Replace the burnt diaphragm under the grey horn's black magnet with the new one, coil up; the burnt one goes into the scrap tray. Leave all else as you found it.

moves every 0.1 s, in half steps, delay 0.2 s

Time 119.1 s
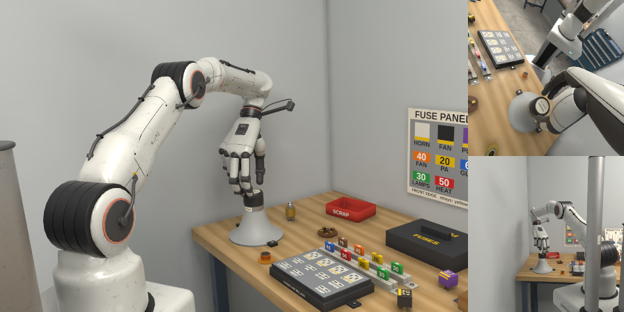C513 R508588563508599513448515416060t522527676i534608678m509609677r486557593l470555584e469509494

R501512497
hold
hold
hold
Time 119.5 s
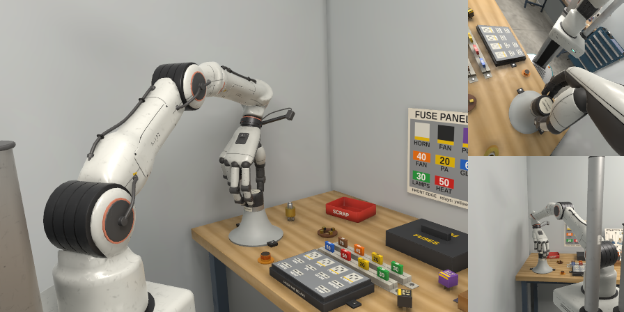C513 R508594563509599513448515416063t522525677i534609678m509609678r486557594l469555585e469509494

Rt500506499i500495500m500494499
hold
Rt500505500i500495500m500494500
R499498498500498500500t500499500i500499500m501500500
Rt501513498i499493499m500493498r500500498l501500498
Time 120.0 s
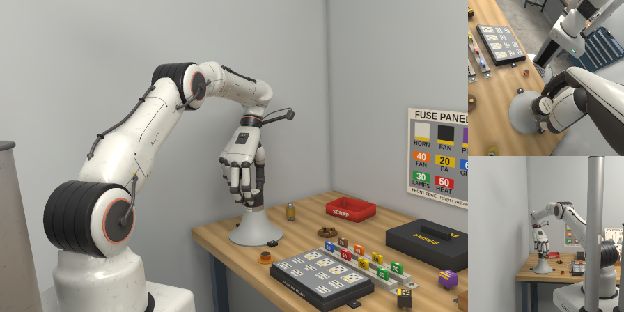C513 R508594563509599513448515416055t522529676i534605678m509605678r486557594l469555585e469509494

Rt502529493i499486497m500486495r500500496l501501496
Rt503540488i498480495m499480493r500500496
R501498497t503538489m499481494r500500496l501501496
Rt503539488i497479495m499480494r500500496l501501496
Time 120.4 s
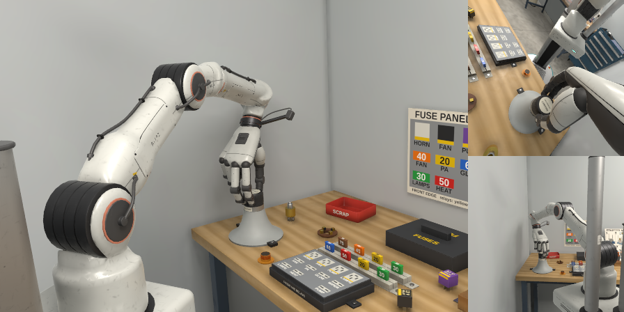C513 R508594563508599513449515415051t522531676i534603678m509604677r486557591l470556582e469509494

Rr500500496
R501498497503494501500r500501496l500501497
R501498497503468501500r500501496l500501497
R502498496503440501500
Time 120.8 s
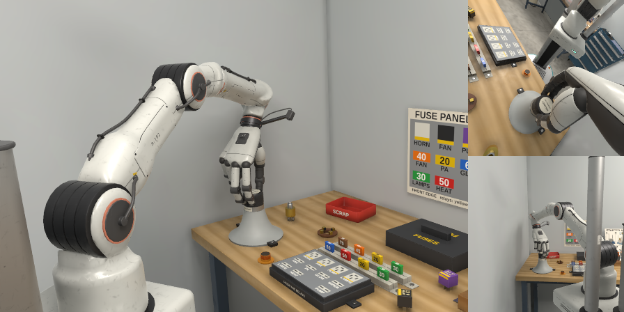C513 R508594563508599513449515415050t521532676i534603678m508603677r486557586l470557578e469510495

R503498498502414499500r499501496l500501497
R506498499501400497500
R504498500501394497500t498539488r499501497l500501498
R504498500501392497500r500502498
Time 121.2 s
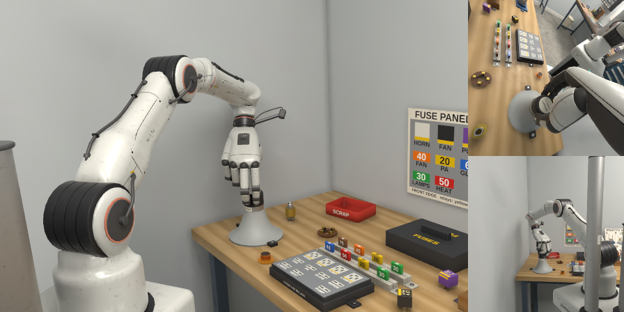C513 R508594563500599516495516401050t525532676i533603678m507602677r486558582l469559574e465505493

R503498501502394499500
R503498501502396499500
R501498502503398498500
R501498502503396498500
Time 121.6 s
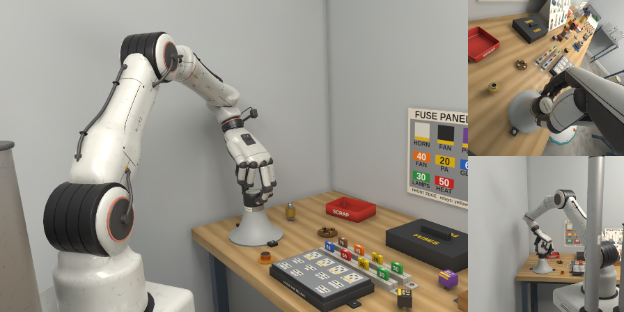C513 R508594563488599511568516428050t522531676i533602677m507603677r486560580l469559573e457493486

R500498500503396501500
R500498500503398501500
R499500498504406500500
R499500498504414500500
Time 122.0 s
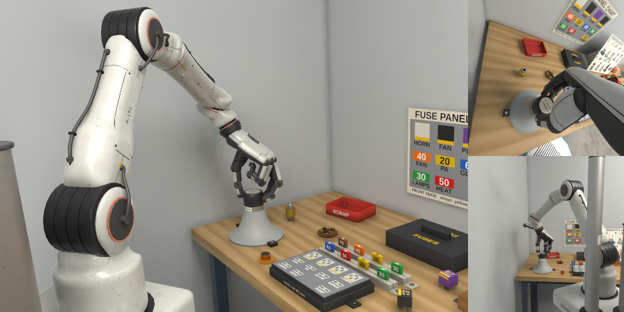C513 R508594564484599499599516498050t522531676i533602677m507603677r486560580l469559573e452482473

R499500498504424502500
R499500498502436503500
R499500498502442503500
R498500497502448503500
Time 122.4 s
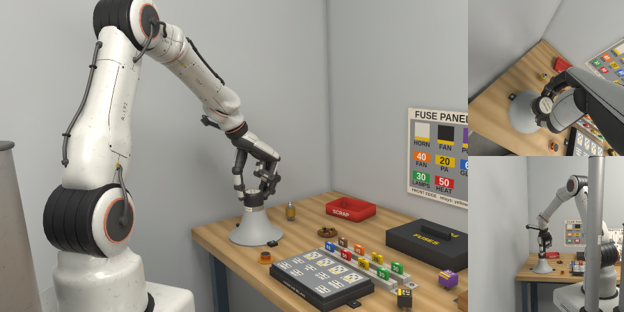C513 R507594563488599491581515557050t522531676i533602677m508603677r486560580l469559573e452477464

R498500497502452503500
R499500498502454503500
R499500498502454503500
R497498499502454503500
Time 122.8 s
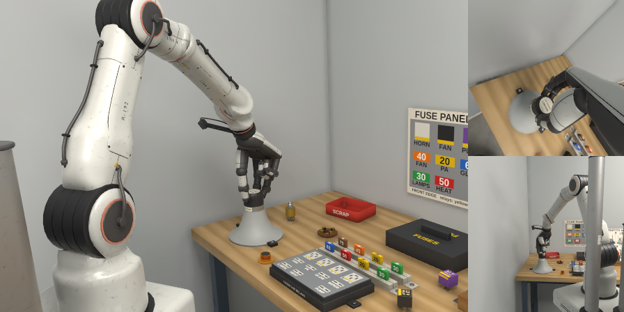C513 R507594563493599487552515584050t522531676i533602678m508603677r486560580l469559573e454476462

R497498499499450503500
R497500499499448503500
R498498497500446504500
R498498497500440504500
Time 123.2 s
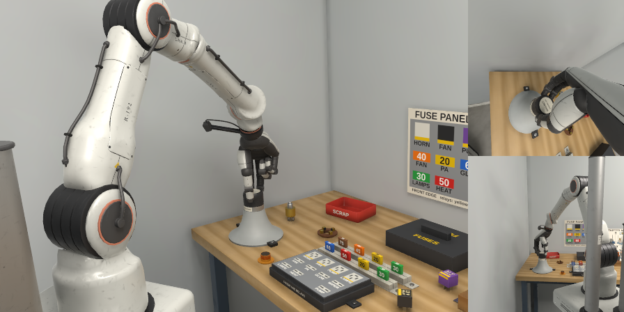C513 R507594563498599485523515596050t521531676i533602678m508603677r486560580l469559573e457477462

R496498498500434504500
R498498497499426503500
R498498497499418503500
R498498497499412503500
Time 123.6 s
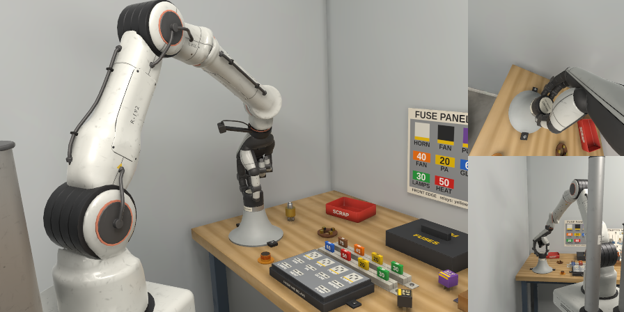C513 R507594563506599486472515595050t521532676i533602678m508603678r486560580l469559573e462481465

R498498497499408503500
R498498497498414501500
R499498498497430502500
R499498498497462502500
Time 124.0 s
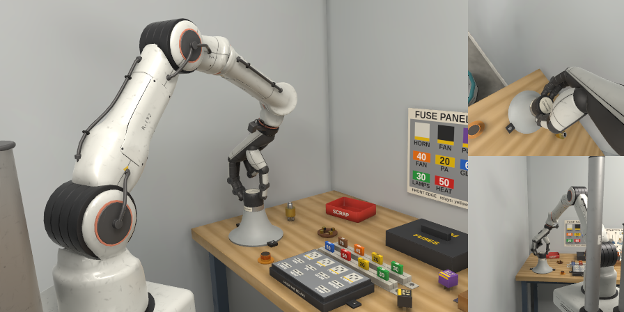C513 R508594563514599493419515557050t521531676i533602678m508603678r486560580l469559573e470489473

hold
hold
R498498501t501536490i498482497m501483495r499501500
R498498504496502500500t500516497i499492499m501492498r500501500
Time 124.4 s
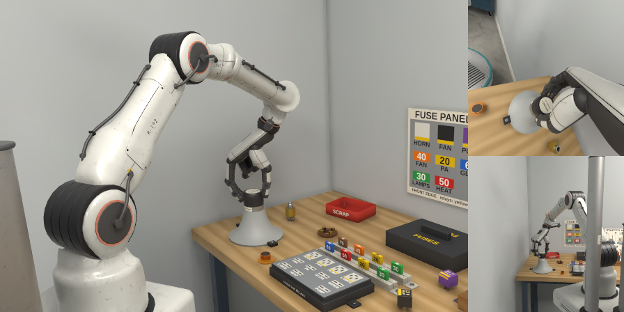C513 R508594563514599496408515536050t521531676i534602678m508603678r486560580l469559573e473494479

Rt500499500i499500500m499500500r500499500
R499498503499508498500i500501500m499501500r500499500
R501498502499532498500t500500499i500502500m499502500
R500498500499558498500t499500500i500502500m500503500
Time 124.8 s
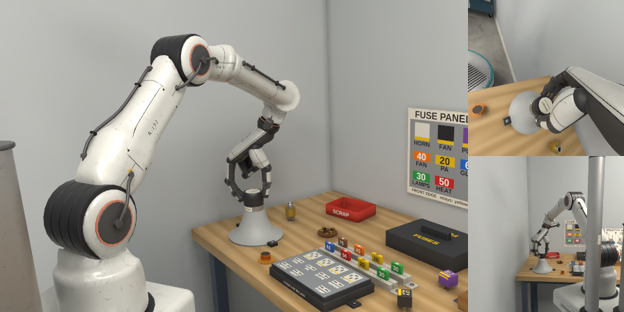C513 R507594563514599493408515537053t522529677i534603678m508603678r486560580l469559573e473496480

R500498500502578499500t500498500i500503500m500504500
R500498500502588499500t501496500i500505500m501504500r500500505l501497503
R502498499502588499500i500503500m501501500r500499505l500498504
R501498497501584497500t500499500i499500500m501500500r500498510l501498508
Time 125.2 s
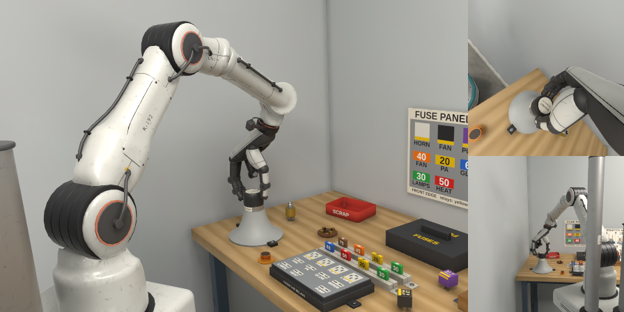C513 R508594563510599487434517573059t521526676i534607678m507607678r486559580l469559573e470490475

R501498497502578496500i500498500l501499506
R501498497502570496500t500501500i500499500r500499506l500500504
R501498497501564497500r500500503l500500502
R502498499501558497500r500500503l500500503
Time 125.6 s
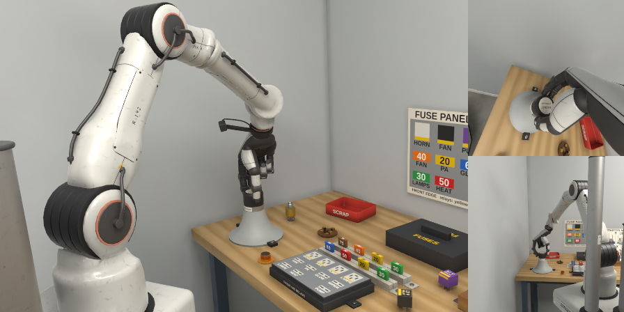C513 R508595563501599483488517598062t521524676i534608678m508608678r486557590l470556581e463482467

R502498499500554496500l501500502
R501498497500552496500l501499502
R501498497501548497500
R501498497501548497500
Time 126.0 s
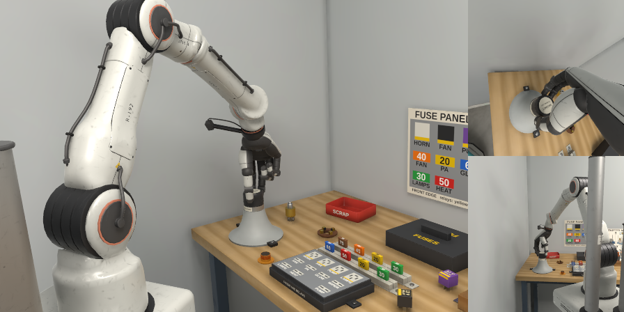C513 R508595563494599484531517594062t521525676i534608678m508608678r486557594l470556584e458478463

R501498497498548497500
R500498496498550497500
R502500496499554498500
R502498496499558498500
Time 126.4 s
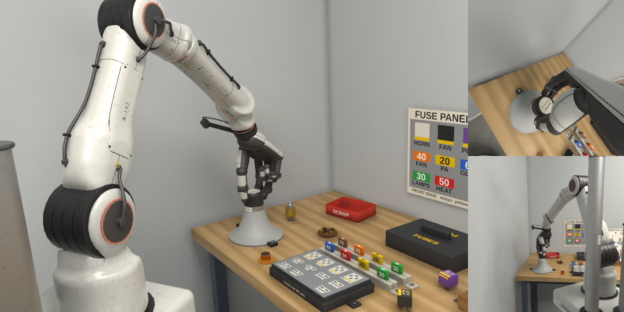C513 R508595563489599487562517577062t521525676i534608678m508608678r486557594l470555585e455477463

R502498495498564497500
R502498495498572497500
R500498496498582497500
R500500496496594498500
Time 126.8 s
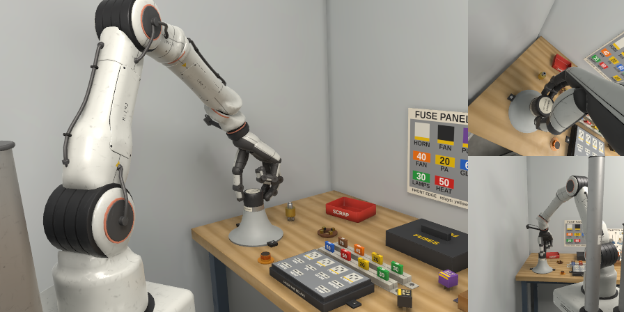C513 R508595563485599493590516541062t521525676i534608678m508608678r486557594l470555585e453478465

R500500496496602498500
R500500496497604499500
R499500494497606499500
R496500493497604499500
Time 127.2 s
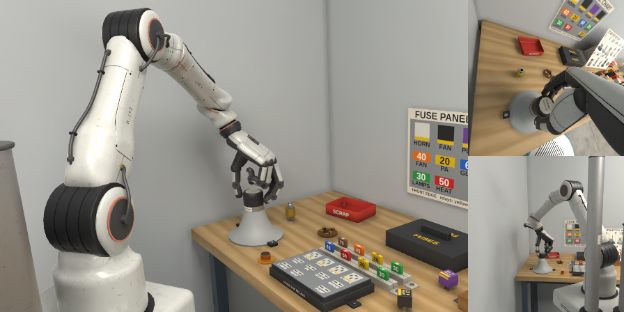C513 R508595563484599503597516483062t521525676i534608678m508608678r486557594l470555585e452483474

R495500496497604499500
R495500496497606499500
R496502498498606501500
R496502498499606503500
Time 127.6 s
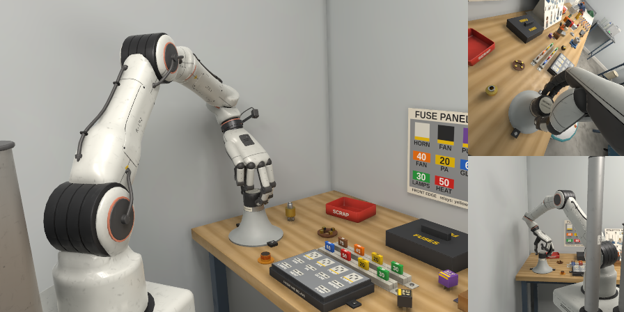C513 R508595563493599514548515413062t521525676i534608678m508608678r486557594l470555585e456494486

R498502497499602503500
R496500498500594500500
R496498498500578500500
R499498498501544502500
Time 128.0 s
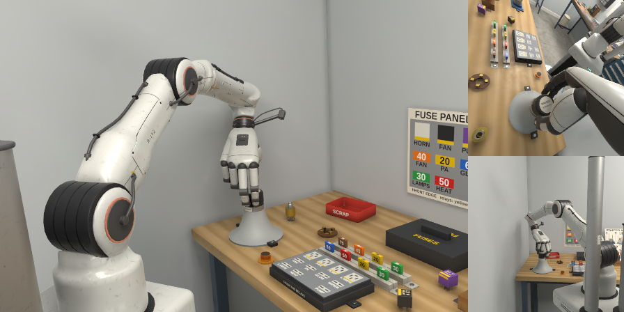C513 R508595563505599514473515405062t521525676i534608678m508608678r486557594l470555585e465506494

hold
hold
R500498496
hold
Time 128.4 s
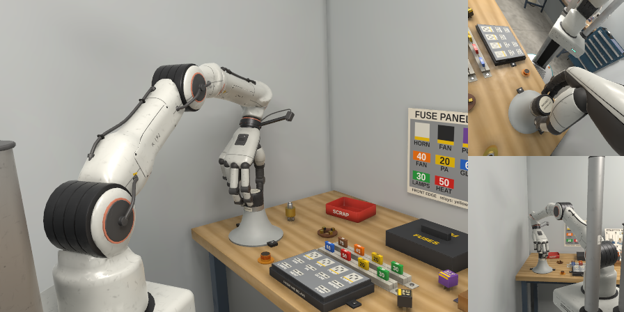C513 R508595563509599512448515416062t521525676i534608678m509608678r486557594l470555585e469510495

hold
Rt500503500i500496500m500496500
R501498497501498502500t500504500i500495500m500495500
Rt500504500i500495500m500495500
R501498497502492499500t500504500i500500499m501500500
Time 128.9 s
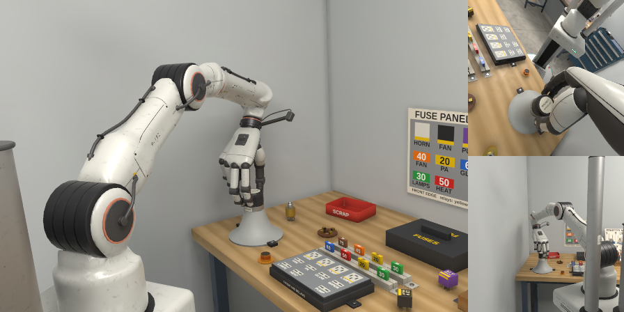C513 R508595563508599513448515416061t521525676i534608678m508608678r486557594l470555585e469510495

R501498497502466499500t500506499i500496499m500497499r500500499
R501498497500438500500t501521496i499488498m500489497r500501496l500501497
R502498496500416500500t502534491i498480496m499482494r500500496l501500496
R503498498500402500500t503538489i498480496m500481494r500500496l501501496
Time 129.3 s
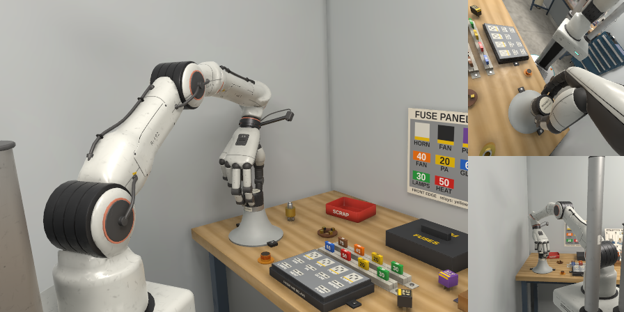C513 R508595563506599515458516411055t522529676i534605678m509605678r486557594l470555585e468508494

R503498498502394499500t503539489i497479496m500480494r500500496l501501496
R503496498501394497500i497479495r500500496
R504496500501396497500r500501496l500501497
R503498501502396499500t503540488r500501496l500501497
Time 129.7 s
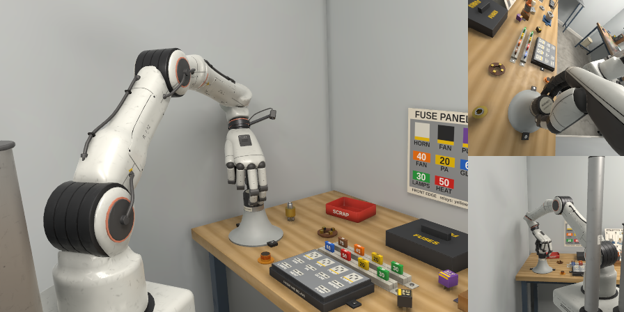C513 R508595563495599515526516405050t522530676i534602678m509602677r486557588l470556580e460500491

R503496501502396499500
R503496501502396499500r499501496l500501497
R501496502503396501500
R500498500503398501500m500482494r499501497l500501497
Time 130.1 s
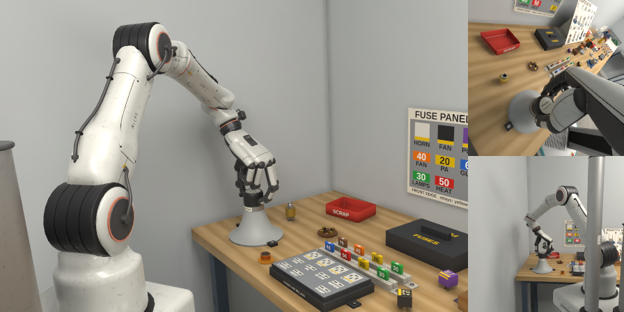C513 R508595563486599507586516451050t522530676i534601678m509601677r486558584l470558576e454487480

R500498500503406501500
R500496500503414501500r500502498
R499496498504424502500
R499496498504436502500
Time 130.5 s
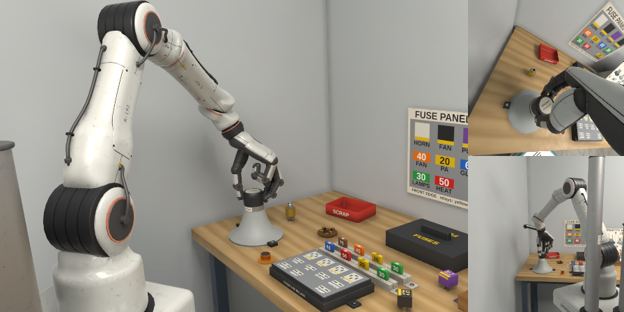C513 R508595563485599496597516516050t522530676i534602678m509601677r486559580l469559573e452479468

R499496498502442503500
R499496498502448503500
R499496498502452503500
R499496498502454503500
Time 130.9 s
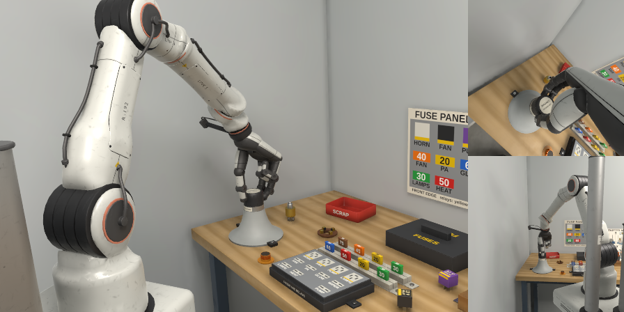C513 R508595563489599489574515565050t522530676i534602678m509601678r486560579l469559572e453477463

R499496498502454503500
R499496498500452504500
R497494499500450504500
R497494499500448504500t501540488r500501500
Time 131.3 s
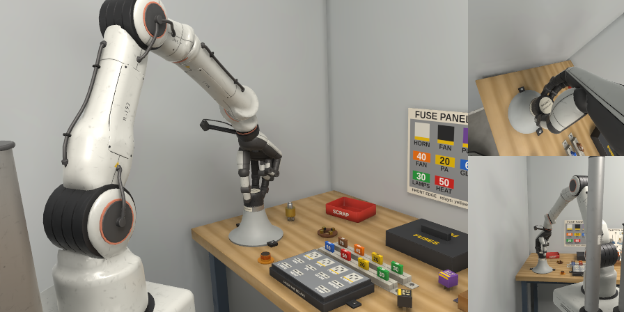C513 R508595563495599486541515590050t523530676i534602678m509601678r486560579l469559572e456477462

R497494499499442503500
R497494499499438503500
R496494498500432504500
R496492498500424504500
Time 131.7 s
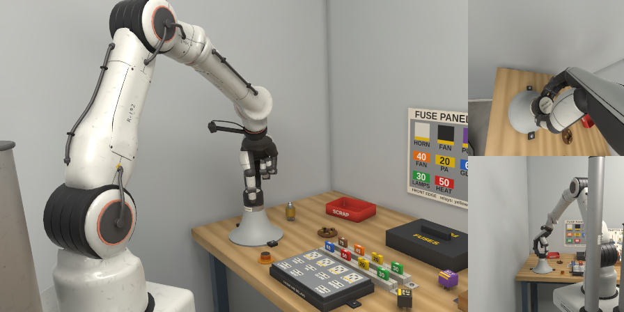C513 R508595563501599484502516599050t522530676i534602678m509601678r486561579l469559572e460479464

R498492497499418503500
R498492497498412504500
R498492497498410504500
R498492497498414504500
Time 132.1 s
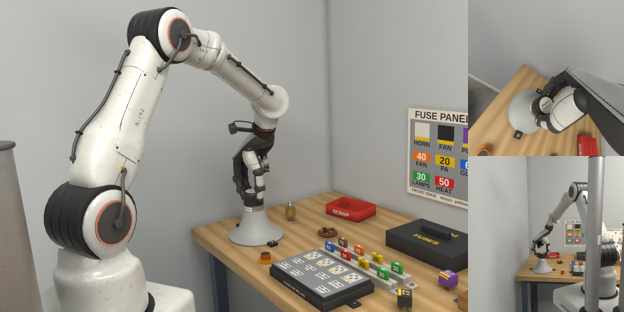C513 R508595563510599488449516585050t522530676i534602678m509602678r486561579l469559572e467485469

R499492498497432502500
R499492498497466502500
hold
hold
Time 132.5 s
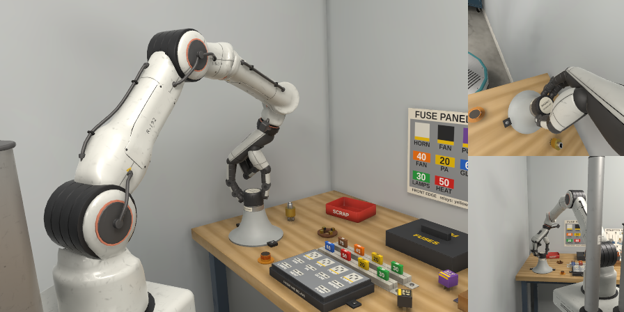C513 R508595563515599495409516539050t522530676i534602678m509602678r486561579l469559572e472494478

R499498498500500500500
hold
hold
hold
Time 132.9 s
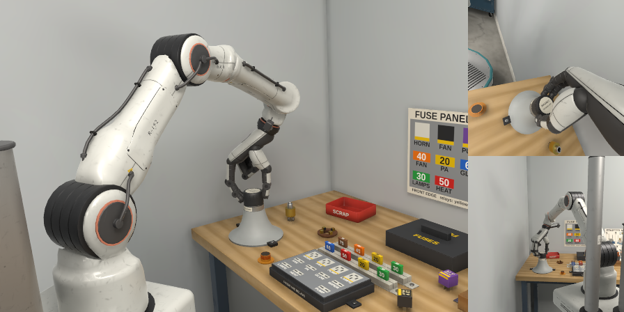C513 R508595563514599495408515536050t522530676i534602678m509602678r486561579l469559572e473495479

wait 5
R499494498t501523495i499489498m500490497
R500492500497502499500t500502500i500499500m500499500
R498492501497504499500t500499500i500501500m500501500
R497492499500508500500t500499500i499501500m500501500
R499494498500530500500t500499500i499502500m500502500
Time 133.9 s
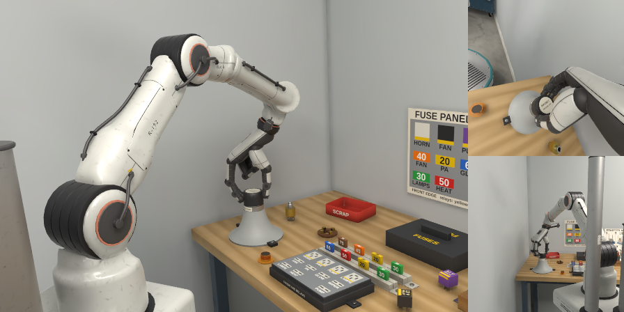C513 R507595563514599494408516536053t522528677i534603678m509603678r486561579l469559572e473496480

R501498497499556498500t500499500i500502500m500503500
R502500499499578498500t500496500i500505500m500504500r500499502l500499502
R500498500502590499500t500497500i500503500m500503500r500497509l501497508
R502498499502590499500t500499500r500499507l500499506
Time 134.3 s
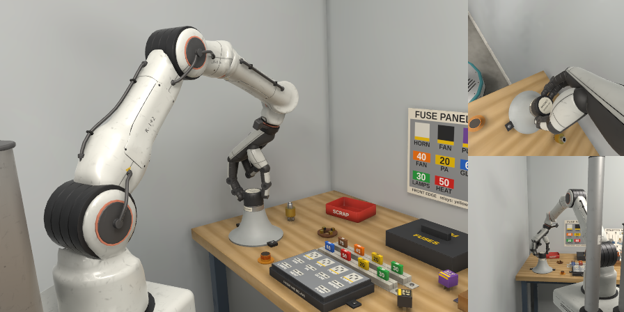C513 R508594563512599489422516561058t521526677i534605678m509606678r486561580l469559572e472492477

R502498499501584497500r500499504l500499503
R502500499502578496500t500501500r500500503l501498504
R501498497502570496500t500501500
R501498497501564497500r500500503l501499505
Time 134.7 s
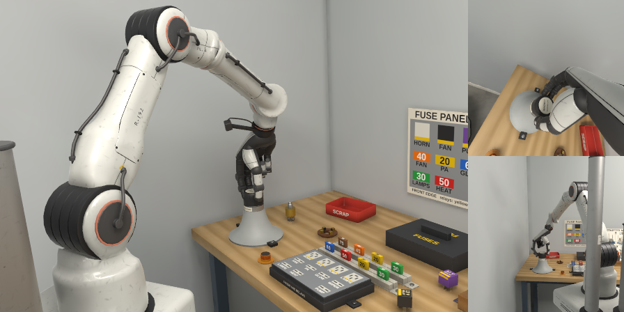C513 R508594563502599483476517596062t521524677i534608678m509608678r486559587l469557579e465483468

R501500497500558496500r499500503
R501500497500554496500
R501498497501550497500r500499502
R501498497501550497500r500499502
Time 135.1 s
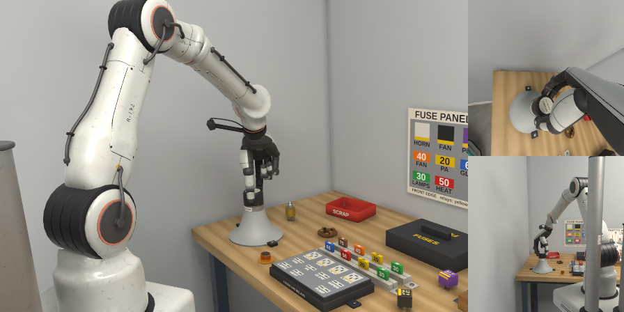C513 R508594563496599484522517596062t521525677i534608678m509608678r486558591l470555584e459479463

R501500497498548497500
R501498497498548497500
R500500496499552498500
R502500495499554498500
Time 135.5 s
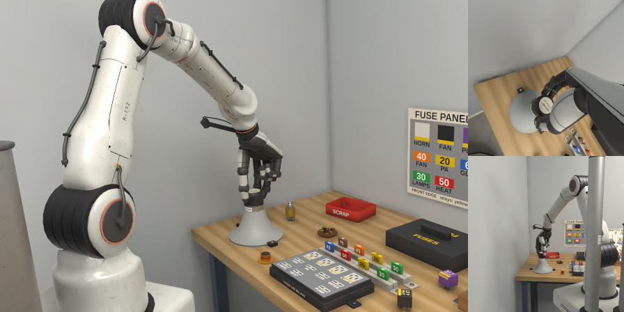C513 R508594563490599487556517581061t521525677i534608678m509608678r486557593l470555584e455477462

R502500496498556497500
R501500497498562497500
R500500496498572497500
R502498495498582497500
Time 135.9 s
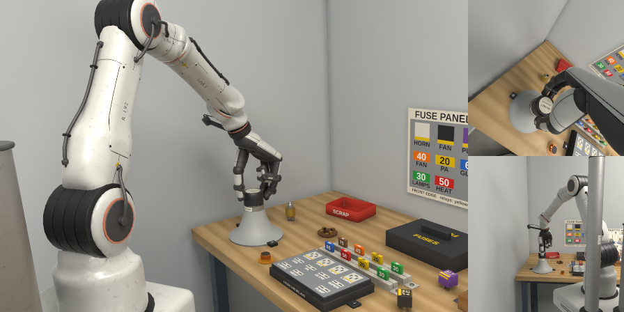C513 R508594563486599491581517557061t521525677i534608678m509608678r486557593l470555584e453477464

R502500495496594498500
R499500494497602499500
R497502495497606499500
R497500495497606499500
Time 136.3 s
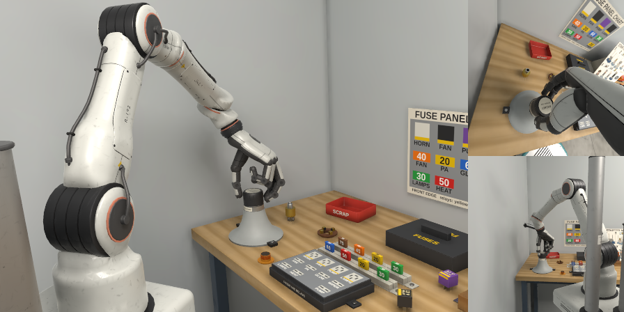C513 R508594563484599502598516490062t521525677i534608678m509608678r486557593l470555584e452481471

R497502495497606499500
R497502495496606500500
R495502496497606502500
R495502498498606501500
